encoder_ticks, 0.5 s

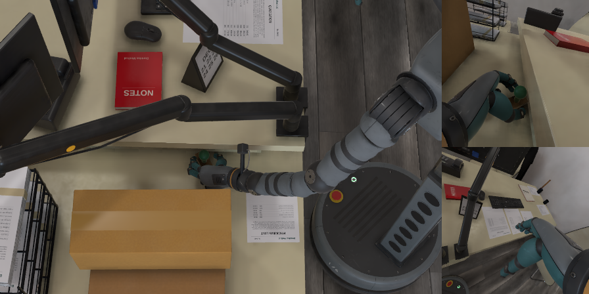R joints 122 21 -85 114 -93 95 -88, 382 7 562, 0 0 -100, 100 0 0, 96, tips 15 -12 123, 21 106 124, 4 106 125, -13 107 122, -28 104 102. L joints 8 32 -29 35 53 18 63, 438 401 43, 66 -35 -67, -47 -88 0, 49, tips 15 -15 124, 24 -79 126, 6 -79 125, -10 -40 66, -21 -39 60. Torso joints 764. Camera -185 958 2008, 29 -29 -91, -69 -73 1
3437,2291,1079,3344,990,3125,1050,96,15,-12,123,21,106,124,4,106,125,-13,107,122,-28,104,102,2134,2407,1722,2445,2651,2255,2761,49,15,-15,124,24,-79,126,6,-79,125,-10,-40,66,-21,-39,60,764

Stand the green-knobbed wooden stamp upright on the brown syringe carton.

3437,2290,1079,3344,990,3125,1051,96,15,-12,123,21,106,124,4,106,125,-13,107,122,-28,104,102,2148,2399,1726,2430,2649,2245,2750,34,15,-25,124,24,-70,126,6,-70,125,-11,-40,66,-20,-39,60,764
